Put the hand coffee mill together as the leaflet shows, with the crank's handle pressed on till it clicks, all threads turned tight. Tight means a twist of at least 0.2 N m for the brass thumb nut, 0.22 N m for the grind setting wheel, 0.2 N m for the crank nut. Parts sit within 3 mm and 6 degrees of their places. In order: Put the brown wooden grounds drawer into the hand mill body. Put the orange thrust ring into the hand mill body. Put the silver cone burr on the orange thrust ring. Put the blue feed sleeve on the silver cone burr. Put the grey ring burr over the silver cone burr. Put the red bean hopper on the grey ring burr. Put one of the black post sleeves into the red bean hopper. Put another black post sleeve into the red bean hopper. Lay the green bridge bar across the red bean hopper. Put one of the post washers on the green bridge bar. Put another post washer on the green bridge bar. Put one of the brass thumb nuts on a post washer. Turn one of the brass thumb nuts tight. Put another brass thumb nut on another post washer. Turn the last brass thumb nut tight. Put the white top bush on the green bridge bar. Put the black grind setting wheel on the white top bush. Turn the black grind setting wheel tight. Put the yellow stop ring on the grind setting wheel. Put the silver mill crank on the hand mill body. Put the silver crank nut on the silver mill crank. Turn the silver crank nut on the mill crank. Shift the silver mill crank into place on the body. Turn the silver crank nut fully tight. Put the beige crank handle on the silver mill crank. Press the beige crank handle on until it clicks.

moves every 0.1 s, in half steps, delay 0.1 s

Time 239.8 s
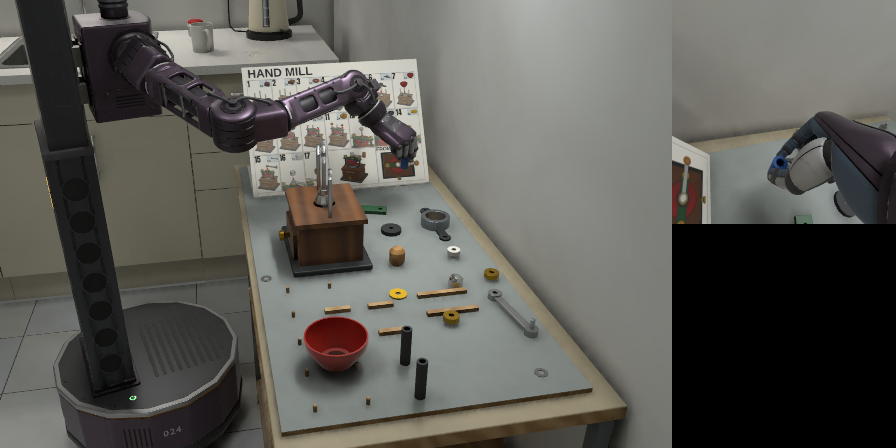C527 R535629588521593531583499444005t513526604i513551606m506538553r491535547l482535543e448598552

R431430419500512500500
R431432419500512500500
R432432420498512501500
R434432419500512503500
R435432421501510502500
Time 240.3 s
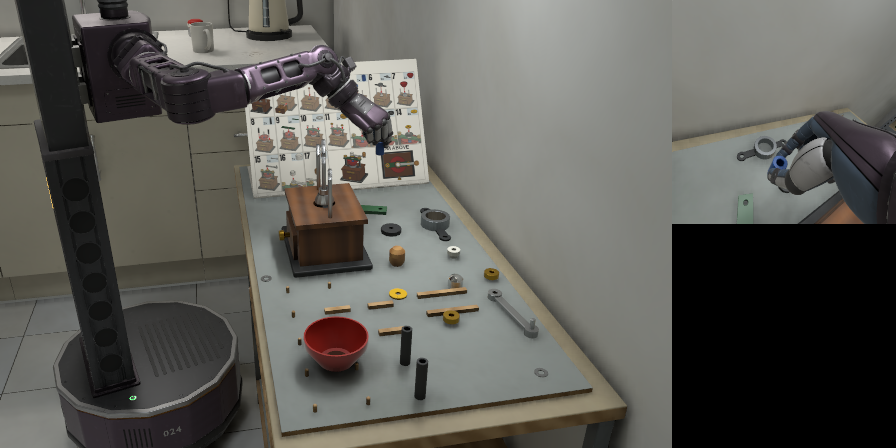C527 R520613568525593528577499436005t513526604i513551606m506538553r491535547l482535543e431579538

R435432421500510500500e414430482
R432432420500512500500
R432432420500512500500
R435432421500512503500
R436434422498512501500
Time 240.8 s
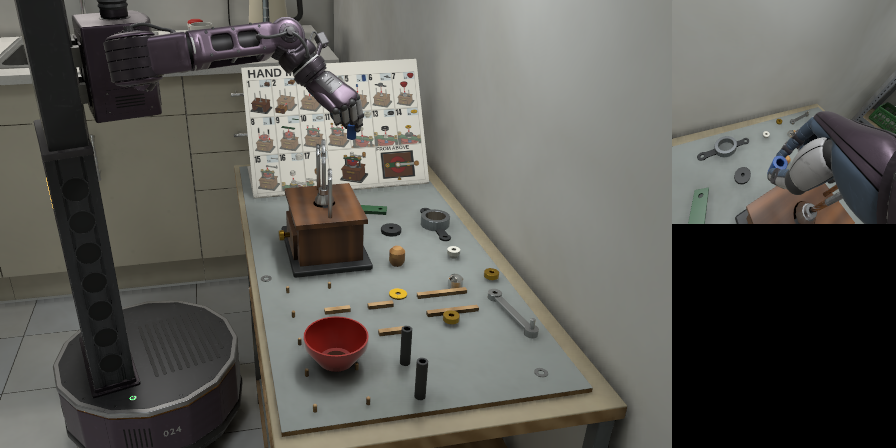C527 R504597548527593526571500429005t513526604i513551606m506538553r491535547l482535543e411562533

R442444431498510501500
R457476449500508500500
R477510474
R494520492
R501512502
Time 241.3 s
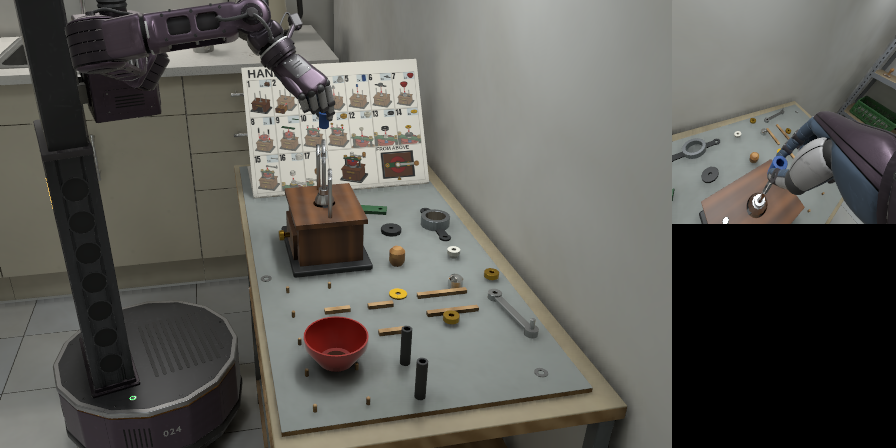C527 R493589533529593524565500424005t513526604i513551606m506538553r491535547l482535543e397557533

R501502504
hold
hold
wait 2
R502500503
hold
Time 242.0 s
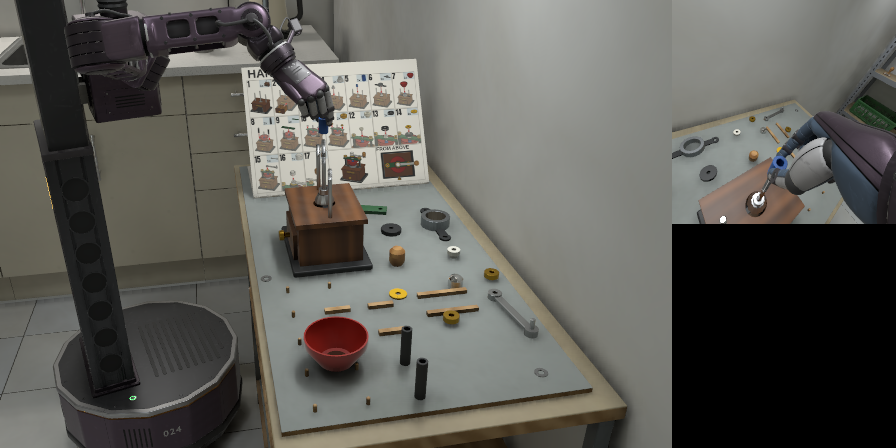C527 R493590533528593524565500424005t513526604i513551606m506538553r491535547l482535543e397557533

R502500503
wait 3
R501502504
R501506504497500500500
R501510504494500499500
R499512506
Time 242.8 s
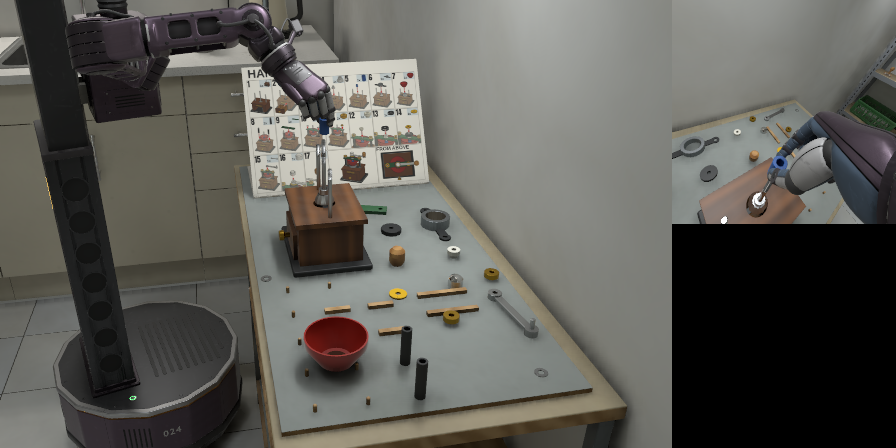C527 R493590533528593524565500424005t513526604i513551606m506538553r491535547l482535543e398557533

R499510506496500498500
R501510504
R500510503
R500510503
R500510503
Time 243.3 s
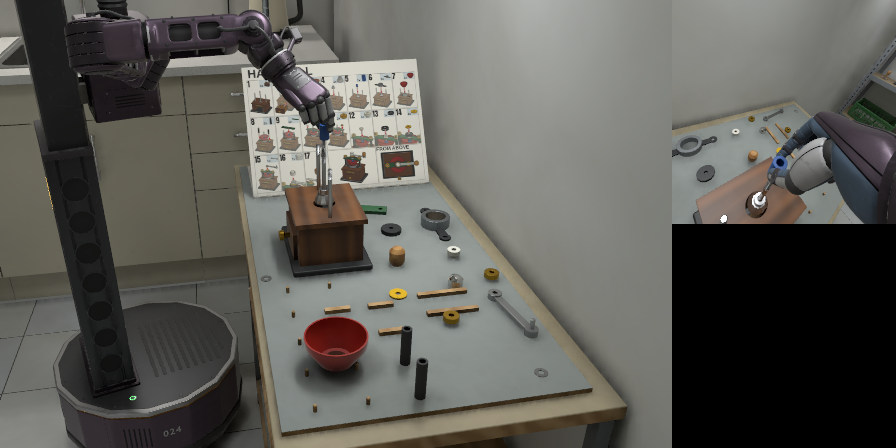C527 R493593533529593521565497424005t513526604i513551606m506538553r491535547l482535543e397558533

R501510502
R501512502
R501512504
R501512504
R500512503
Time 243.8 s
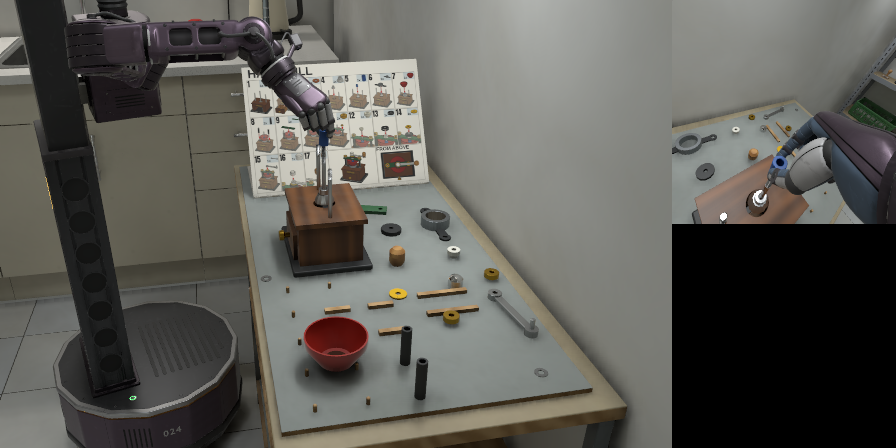C527 R493596533530593521565497424005t513526604i513551606m506538553r491535547l482535543e397558533

R501512502
R501512502
R502512503
R501512504
R502512503t502508498r500501500
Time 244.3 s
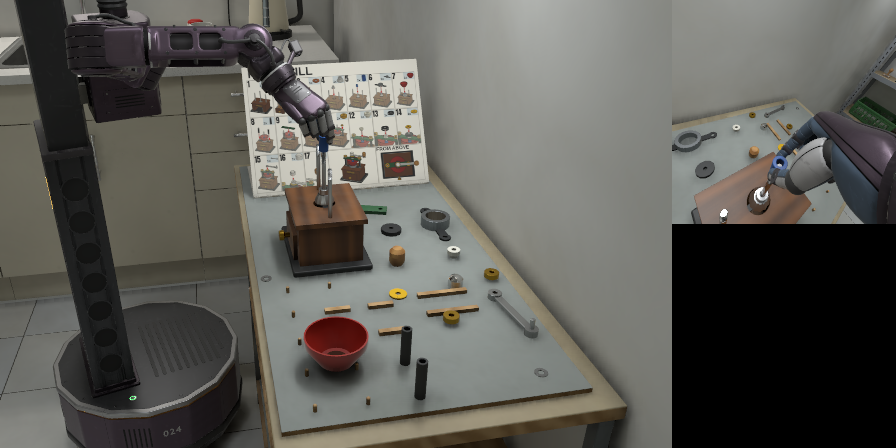C527 R493599533530593521565497424005t512526604i513551606m506538553r491535547l482535543e397559533

R501512502
R501512502
R500512503
R501512504
R501512504
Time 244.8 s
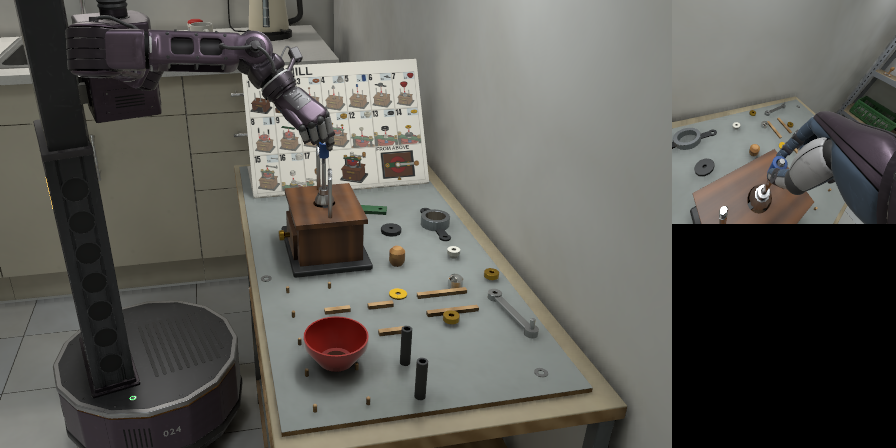C527 R493602533530593521565497424006t513526604i513551606m506538553r491536547l482535543e397559532

R502512503
R502512503
R502510503
hold
hold
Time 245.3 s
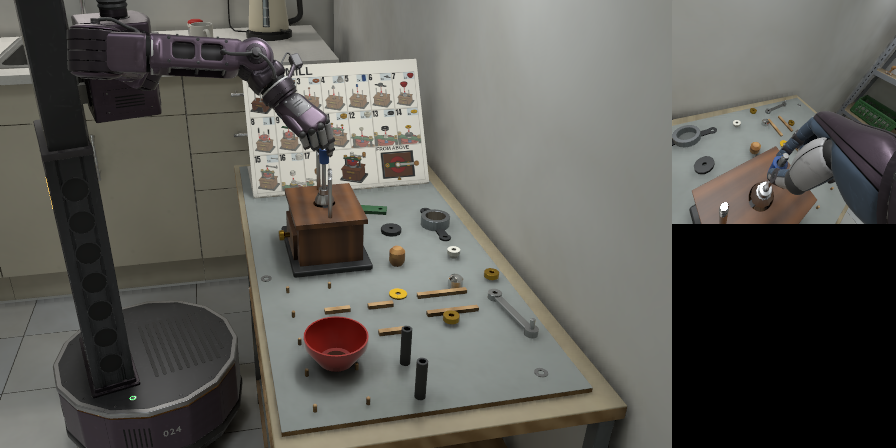C527 R493605533530593521565497424005t513526604i513551606m506538553r491536547l482535543e397560532

R502500503
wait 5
R501518504
R501534504
R502550503
R501548502
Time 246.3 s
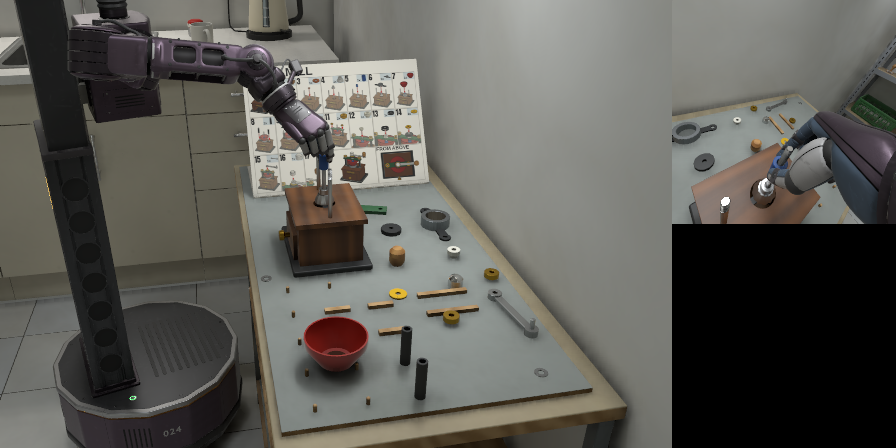C527 R493609533529593521565497424006t513526604i513551606m506538553r491536547l482535543e398560532

R500544503
R501536504
R502522503
R502510503
hold
